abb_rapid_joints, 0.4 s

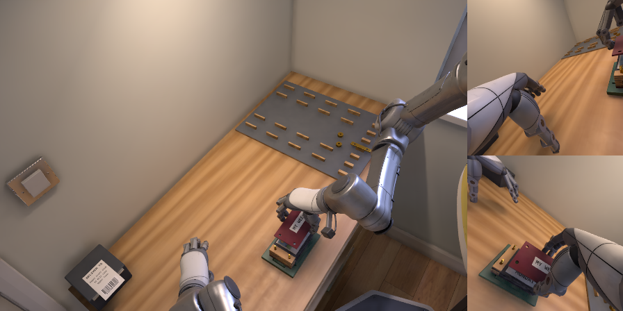R joints 18 28 -75 123 -14 -104 95, 415 -89 99, 2 -1 -100, 95 -31 2, 66, tips 12 9 134, 26 91 135, 7 91 135, -11 45 62. L joints 29 37 -51 93 71 -31 -21, 610 87 67, 5 -33 -94, -53 79 -31, 104, tips 9 10 133, 25 -112 135, 6 -113 135, -11 -113 131. Torso joints 906. Base. Camera 342 416 956, 28 -60 -75, -94 -33 -9
T_ROB_R: MoveAbsJ [18.2,28.3,-74.6,122.5,-14.3,-103.9,94.6], vmax, fine, tool0;
T_ROB_R: g_MoveTo 66.4;
T_ROB_R: Set_thumb [11.7,8.6,134.1];
T_ROB_R: Set_index [25.7,91.1,135.4];
T_ROB_R: Set_middle [6.7,91.4,135.1];
T_ROB_R: Set_ring [-10.6,45.4,62.2];
T_ROB_L: MoveAbsJ [29.2,37.5,-51.1,92.7,70.9,-31.1,-20.7], vmax, fine, tool0;
T_ROB_L: g_MoveTo 103.7;
T_ROB_L: Set_thumb [8.8,9.9,133.1];
T_ROB_L: Set_index [24.9,-112.4,134.9];
T_ROB_L: Set_middle [6.5,-112.6,135.3];
T_ROB_L: Set_ring [-11.3,-113.3,131.3];
Set_torso [905.6];
Set_base [0.0,0.0,0.0];

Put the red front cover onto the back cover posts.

T_ROB_R: MoveAbsJ [18.1,26.7,-75.3,119.7,-14.7,-102.5,95.5], vmax, fine, tool0;
T_ROB_R: g_MoveTo 51.5;
T_ROB_R: Set_thumb [11.5,15.2,134.1];
T_ROB_R: Set_index [25.4,87.3,135.4];
T_ROB_R: Set_middle [6.6,87.8,135.4];
T_ROB_R: Set_ring [-10.6,45.5,62.1];
